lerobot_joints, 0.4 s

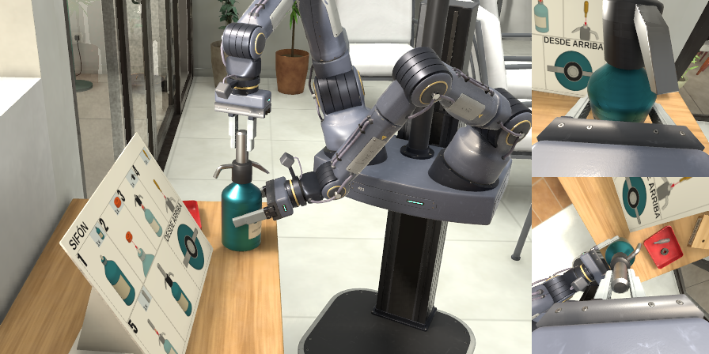R joints -24 18 -30 97 -12 66 -7, 441 -270 248, 0 0 -100, 14 -99 0, 26. L joints -32 74 10 99 -14 -42 -22, 444 -274 83, 46 -81 -36, -87 -50 0, 89. Torso joints 481. Base. Camera 1546 359 773, -80 -41 -43, -47 88 3
{"right_j1.pos": -24.3, "right_j2.pos": 17.9, "right_j3.pos": -29.9, "right_j4.pos": 97.2, "right_j5.pos": -12.4, "right_j6.pos": 66.2, "right_j7.pos": -7.5, "right_grip.pos": 24, "left_j1.pos": -31.7, "left_j2.pos": 74.0, "left_j3.pos": 10.0, "left_j4.pos": 98.9, "left_j5.pos": -13.6, "left_j6.pos": -42.4, "left_j7.pos": -22.2, "left_grip.pos": 81, "t1.pos": 480.6, "forward.pos": 0.0, "left.pos": 0.0, "turn_left.pos": 0.0}

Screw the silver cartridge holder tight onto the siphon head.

{"right_j1.pos": -29.5, "right_j2.pos": 18.9, "right_j3.pos": -36.9, "right_j4.pos": 97.2, "right_j5.pos": -9.3, "right_j6.pos": 65.7, "right_j7.pos": 21.9, "right_grip.pos": 14, "left_j1.pos": -31.8, "left_j2.pos": 74.0, "left_j3.pos": 10.0, "left_j4.pos": 98.8, "left_j5.pos": -13.4, "left_j6.pos": -41.9, "left_j7.pos": -22.2, "left_grip.pos": 71, "t1.pos": 480.2, "forward.pos": 0.0, "left.pos": 0.0, "turn_left.pos": 0.0}
